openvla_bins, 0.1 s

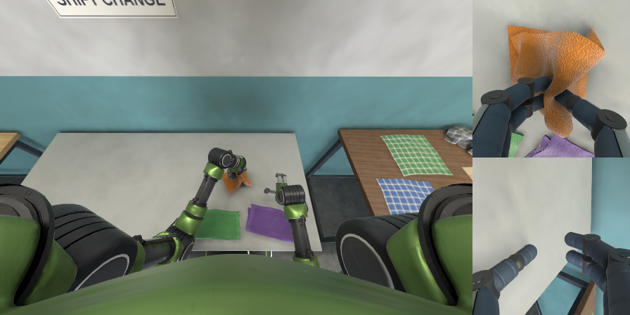R 219 120 813, 8 -37 92, 6 -92 -38, 32, tips 0 -25 146, 12 23 146, -12 24 147. L 3 88 833, 0 48 88, 94 -31 17, 2, tips 0 11 145, 12 -8 146, -12 -9 146. Base. Head 0 60. Camera 1657, 0 -50 -87

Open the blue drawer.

128 128 128 128 128 128 65 128 128 128 128 128 128 128 128 128 128 126 124 129 128 129 0 128 128 128 128 128 128 128 128 128 128 128 128 128 128
